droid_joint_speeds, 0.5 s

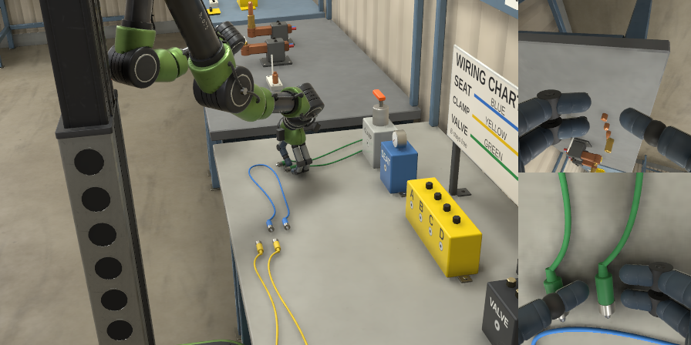R joints -46 18 55 42 -62 96, 380 178 1, 0 0 -100, 38 -92 0, 25, tips 0 -21 130, 12 20 131, -12 20 131. L joints 42 -26 119 -39 -91 -40, 236 484 133, 28 47 -83, -96 19 -22, 23, tips 0 21 129, 12 -19 130, -12 -19 130. Torso joints 827. Base. Camera 95 -1501 849, 10 89 -45, 99 -14 -5

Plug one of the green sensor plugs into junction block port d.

[0.00, 0.01, -0.02, 0.00, 0.01, -0.01, 0.90, 0.000, 0.011, 0.000, 0.000, -0.013, 0.000, 0.000, -0.013, 0.000, 0.00, 0.00, 0.00, 0.00, 0.00, 0.00, 0.81, 0.000, 0.000, 0.000, 0.000, 0.000, 0.000, 0.000, 0.000, 0.000, 0.000, 0.000, 0.000, 0.000]
